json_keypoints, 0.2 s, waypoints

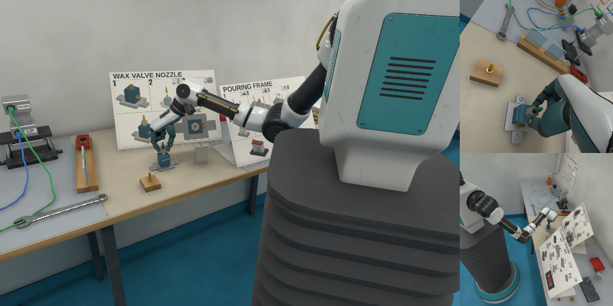R 534 -327 894, 0 -1 -100, 90 44 -1, 6, tips 16 32 124, 15 61 125, 6 45 63, -10 41 57, -22 41 51. Base. Camera 130 533 1382, 17 -87 -47, -97 -22 5
{"arm": {"points": [534.4, -325.6, 1014.3, 522.4, -332.5, 894.4, 545.5, -321.0, 894.2], "thumb": [16.0, 32.2, 124.2], "index": [15.4, 61.1, 125.1], "middle": [6.5, 44.9, 62.8], "ring": [-9.6, 41.4, 56.6], "little": [-21.7, 41.1, 51.2]}, "base": [0.0, 0.0, 0.000]}

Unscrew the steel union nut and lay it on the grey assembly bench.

{"arm": {"points": [533.7, -327.2, 1014.5, 527.8, -335.3, 894.5, 539.9, -319.3, 894.5], "thumb": [16.5, 45.7, 120.1], "index": [17.4, 47.5, 120.3], "middle": [6.5, 45.0, 62.7], "ring": [-10.6, 42.3, 55.7], "little": [-21.7, 42.0, 51.3]}, "base": [-0.1, 0.1, 0.000]}
